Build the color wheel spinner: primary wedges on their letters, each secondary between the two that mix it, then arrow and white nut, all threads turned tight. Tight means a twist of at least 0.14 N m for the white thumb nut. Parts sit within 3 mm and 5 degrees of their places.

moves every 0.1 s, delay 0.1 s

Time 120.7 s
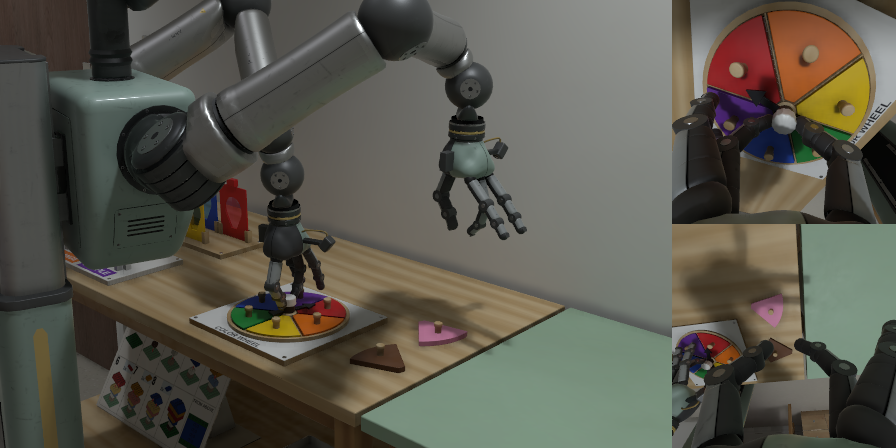C517 R554611614500600501567501426024t500479644i523603629m500520647r477603629e518523549 L479652635503600506448507415021t500521645i523421645m500482647r477417643e457524678

hold
hold
Lt500487495i500501500m500521491r500496497
L501499499500499500500t500495499m500507498r500498499
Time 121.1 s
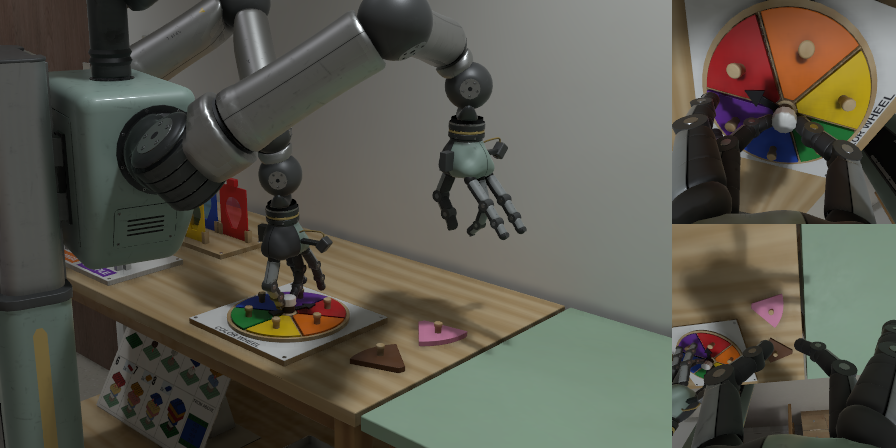C517 R554611614500600501567501426024t500479644i523603629m500520647r477603629e518523550 L479652635504600506444507417020t500520645i523421645m500482647r477417643e457524678

Lt500501500i500499500m500499500r500499500
Li500499500
L501499500t500501500
Lm500500499
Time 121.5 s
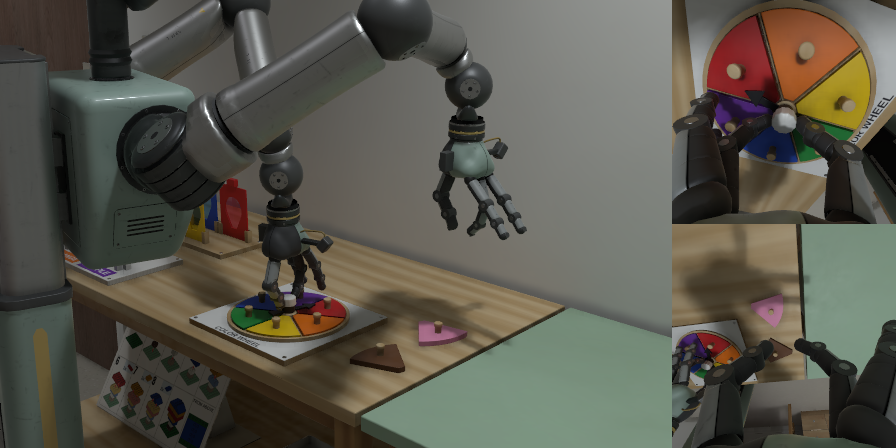C517 R554611614500600501567501426024t500479644i523603629m500520647r477603629e518523549 L479652635504600506445507417025t500522645i523421645m500480647r477416643e457524678

L500499500i500496498r500497498
L499488500499500500500t500503499m500496499
L498472501t500508500i500488493m500492500r500491494
L494458505498500501500t500512499i500487492m500489500r500489492e472472515
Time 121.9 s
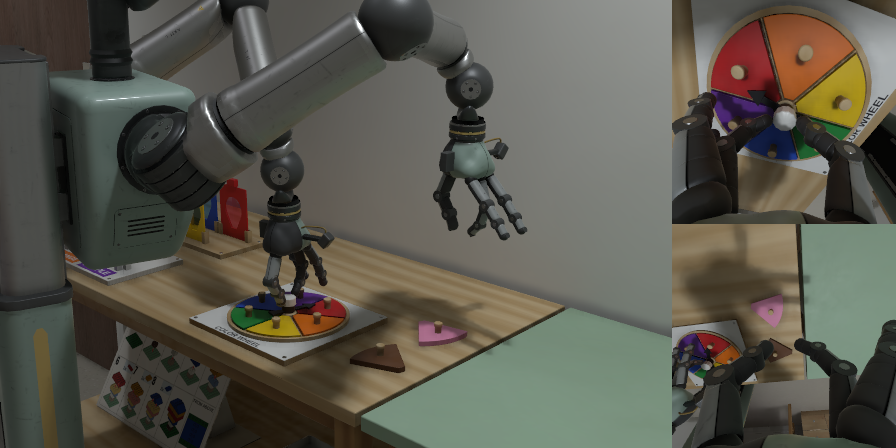C517 R554611614500600501567501426024t500479644i523603629m500520647r477603629e518523549 L479649635503600505445506417028t500524645i523418644m500478646r477414642e456523678

L488450511497500501500t500512500i500487491m500489500r500490493e462468523
L484451514497500502500t500512500i500487491m500489500r500491493e459472527
L483457515497500502500t500512500i500490493m500489500r500492494e461478526
L485465514498500502500t500512500m500489500
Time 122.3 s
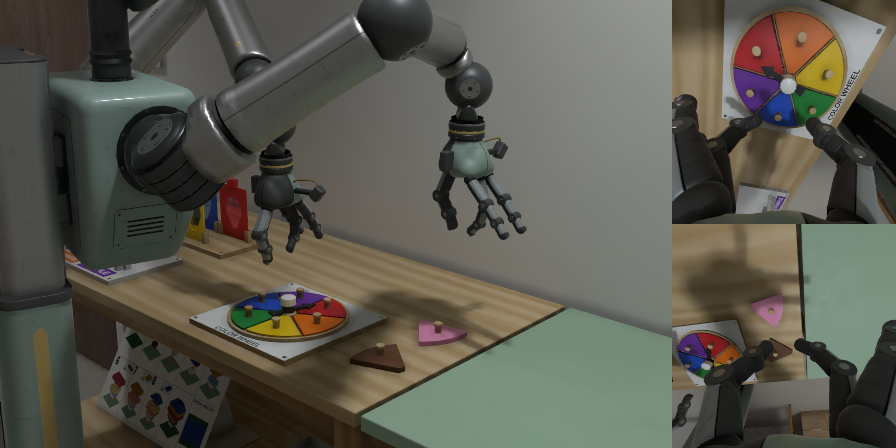C517 R553611614500600501567501426024t500479644i523603629m500520647r477603629e517523549 L474628640502600502445502417053t500537645i523402633m500465646r477402633e441510687

L488473512498500501500t500513500i500497498m500488500
L492483507t500513500m500488500r500498498
Lt500513500m500488500
L498498500t500513500m500488500
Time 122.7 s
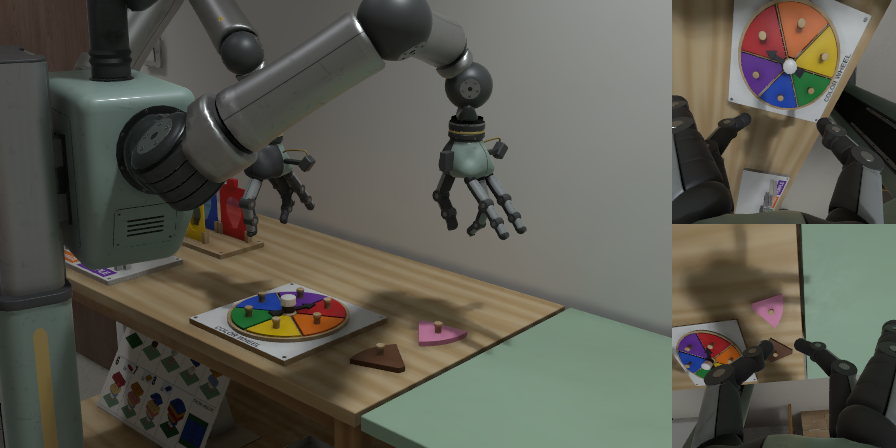C517 R554611614500600501567501426024t500479644i523603629m500520647r477603629e518523549 L470618644501600499445500417081t500550645i523398630m500452647r477398630e428505695

Lt500512500m500488500
Lt500513500m500488500
L499500500t500513500m500488500
Lt500511501m500488500
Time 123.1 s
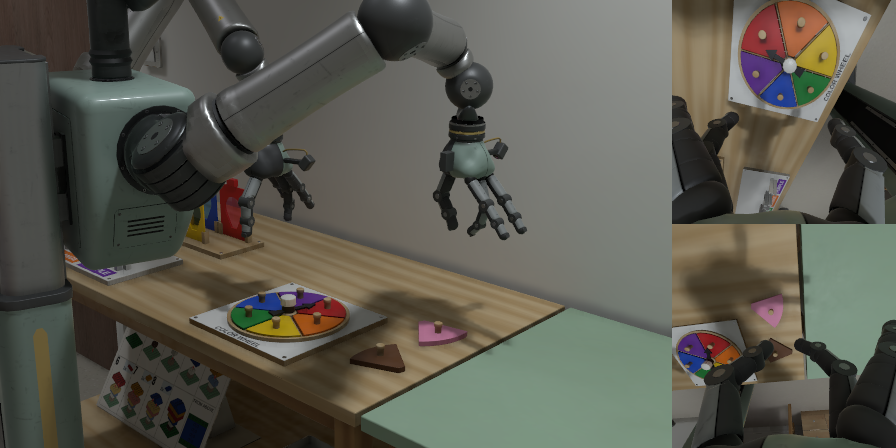C517 R554611614500600501567501426024t500479644i523603629m500520647r477603629e518523549 L470618644501600499445500417109t500564645i523398629m500437647r477398629e428505696

Lt500510500m500491500
hold
Lt500503499
hold
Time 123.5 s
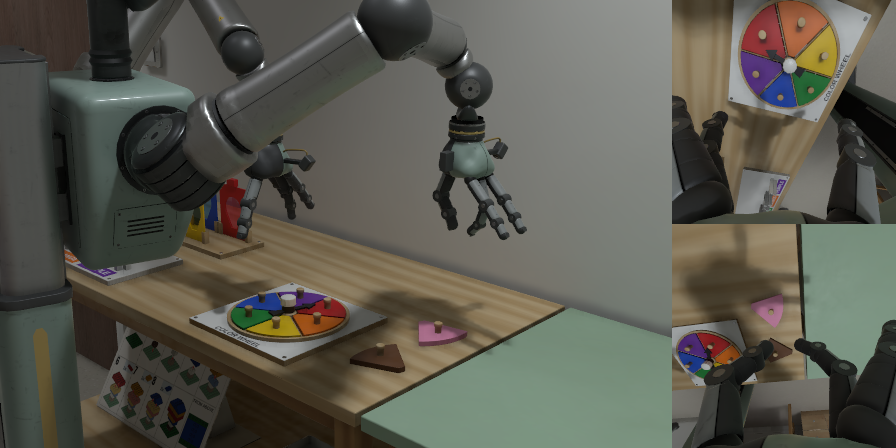C517 R554611614500600501567501426024t500479644i523603629m500520647r477603629e518523549 L470619644501600499445500417126t500576645i523398629m500426647r477398629e428505695

hold
hold
hold
hold
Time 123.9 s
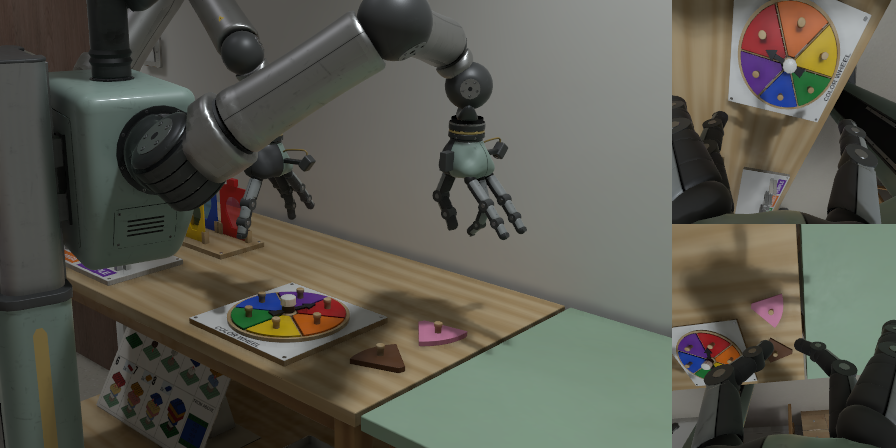C517 R554611614500600501567501426024t500479644i523603629m500520647r477603629e518523549 L470619644501600499445500417126t500576645i523398629m500426647r477398629e428505695

hold
hold
hold
hold
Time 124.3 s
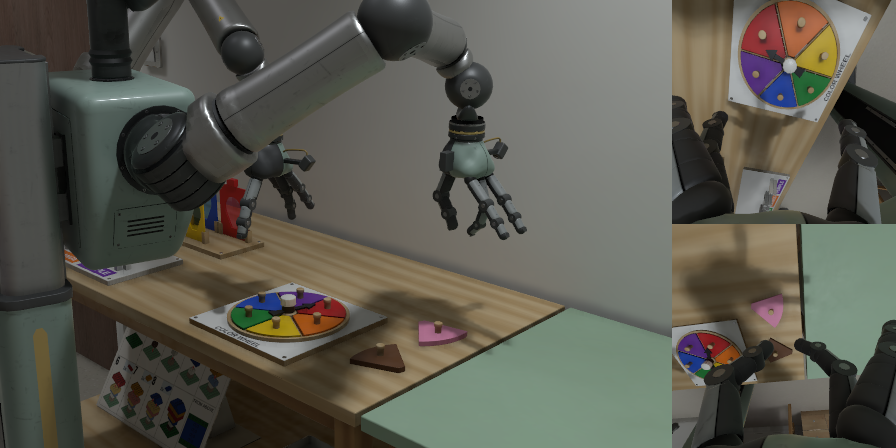C517 R554611614500600501567501426024t500479644i523603629m500520647r477603629e518523549 L470619644501600499445500417126t500576645i523398629m500426647r477398629e428505695

done
